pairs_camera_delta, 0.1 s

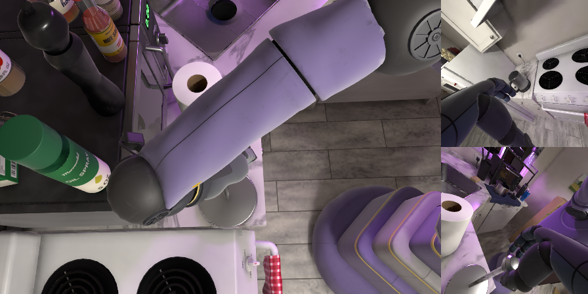R 4 35 531, 6 29 95, 87 -49 10, 36, tips 16 14 106, 26 66 107, 7 66 107. L 319 330 181, 6 30 95, 69 -70 18, 83, tips 17 11 104, 26 -92 107, 7 -92 107. Camera 800, -5 -30 -95

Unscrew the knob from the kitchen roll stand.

R: position x=+0 y=+0 z=+0 rotation rx=+0.0 ry=-0.1 rz=-0.5 grip=-6 thumb thumb_x=+1 thumb_y=+0 thumb_z=+0 index index_x=+0 index_y=-6 index_z=+0 middle middle_x=+0 middle_y=-6 middle_z=+0 | L: position x=+0 y=+0 z=+0 rotation rx=+0.0 ry=-0.1 rz=+0.0
